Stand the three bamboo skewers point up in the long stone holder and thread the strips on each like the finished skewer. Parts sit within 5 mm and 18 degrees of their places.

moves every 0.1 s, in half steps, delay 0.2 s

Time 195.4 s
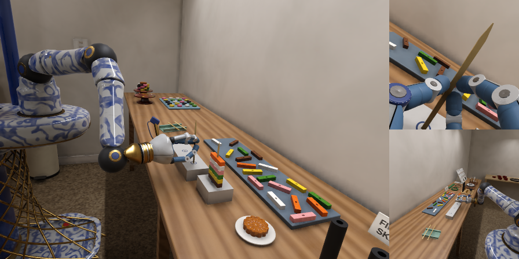C518 R503570422585497553553500415008t500486647i510505647m490506646e425510437

hold
R498510501
R500520500
R500522500
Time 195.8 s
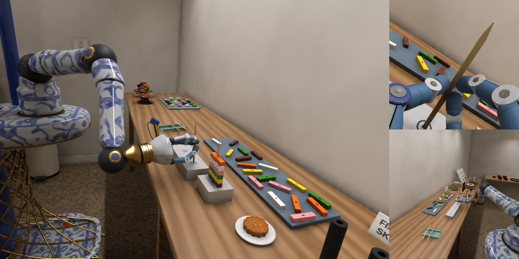C518 R502571422585497553553500415008t500486647i510505647m490506646e425511437

R500518500
R500512500
hold
hold
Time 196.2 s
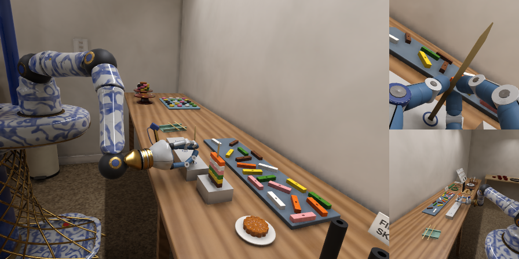C518 R503575422585497553553500415008t500486647i510505647m490506646e425514436

hold
Rt500498500i501501500m500500501
hold
Ri501502500m501500500
Rt500498500i500501500
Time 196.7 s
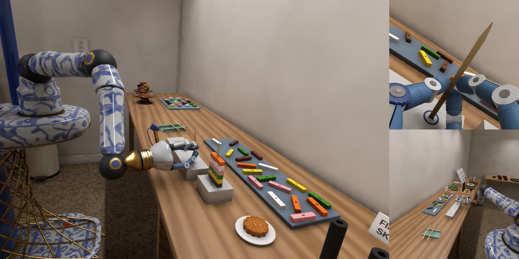C518 R503575422585497553553500415010t500484647i511506647m490506647e425514436

Ri499500500m500500499
hold
Rt500498500m499500500
Ri500499500
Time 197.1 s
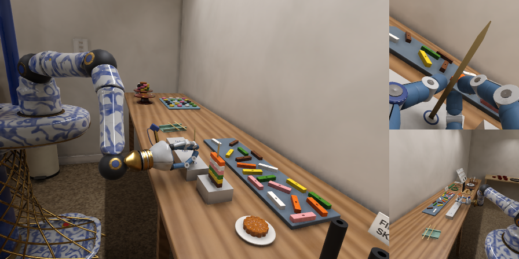C518 R503575422585497553553500415011t500482647i510507647m490506646e425514436

hold
hold
R482490489
R463480483
R444464497e482442489
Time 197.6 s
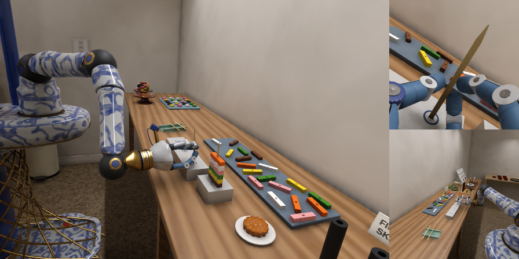C518 R501574421585497553553500415012t500481647i510506647m490506646e425513436

R437450527501498504500e472410490
R448446566509490522500e477396518
R469452597521478544500e486400553
R487464607528470565500e492418566
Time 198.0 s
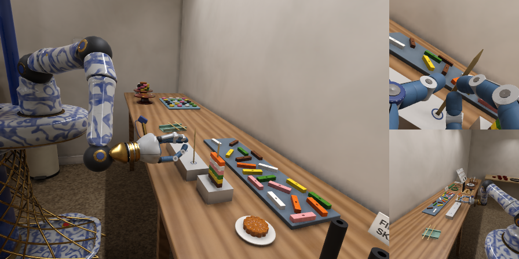C518 R490566424585500553553503415012t500481647i510506647m490506646e420497436

R497474604531466576500e493438563
R500480603531468582500e497456562
R500484603526472586500e502468563
R498490602515480590500e502472569
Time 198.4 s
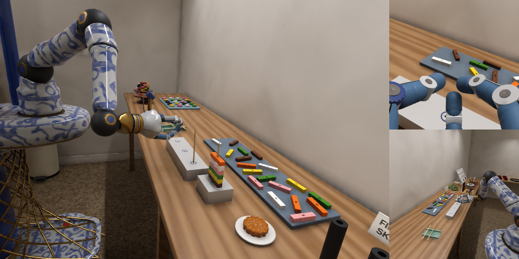C518 R487560447566523571557547432012t500481647i510506647m490506646e419482450

R494494603505488593500e502476577
R491496602495496592500e500482582
R490500602484500592500e502490588
R488506603474510587500e497492598
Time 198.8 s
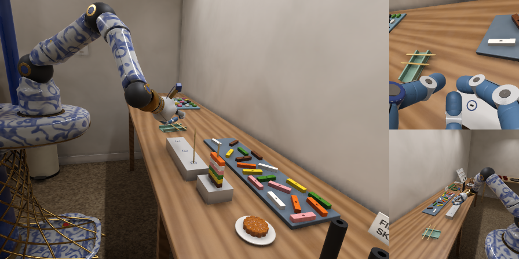C518 R485559470531550581520580443012t500481647i510506647m490506646e419477466

R488510605461520580500e493496606
R491514606449530569500e483500615
R493520606441540557500e475508622
R494530609436550542500e464516632
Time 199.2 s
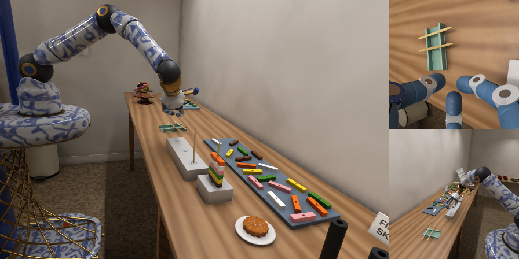C518 R481561491499576564467561428012t500481647i510506647m490506646e418476488

R497540613435556526500e455528637
R499544606440558509500
R501544592446552497500
R503536566460540492500
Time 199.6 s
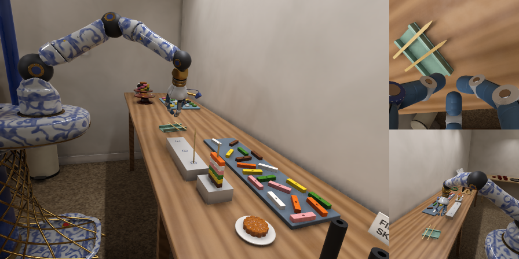C518 R480569514492596525429512431012t500481647i510506647m490506646e409482516

R502524546475526494500
R501512521488514496500
hold
hold
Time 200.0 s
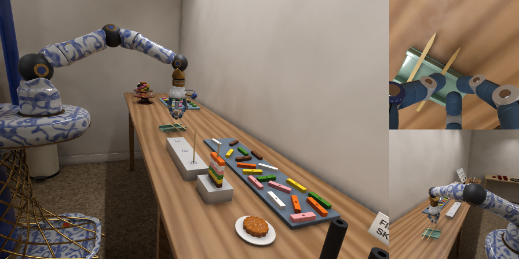C518 R481575526500600501413500450012t500481647i510506647m490506646e403489529

hold
hold
hold
R493514511
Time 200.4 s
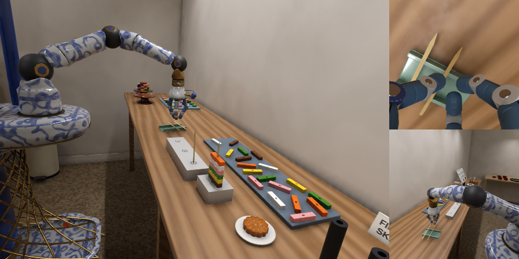C518 R481576526501600500413500451012t500481647i510506647m490506646e403489529

R485528524
R478540537
R476544542500498500500
R483538531
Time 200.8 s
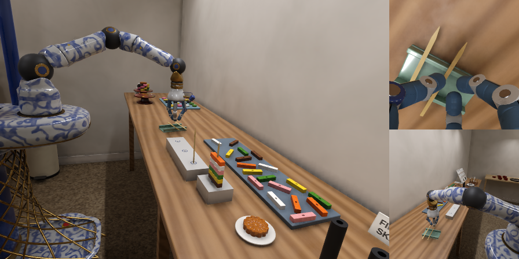C518 R478581531500600500413500451012t500481647i510506647m490506646e401491532

R489532518
R496526506
R499522503
R500514500
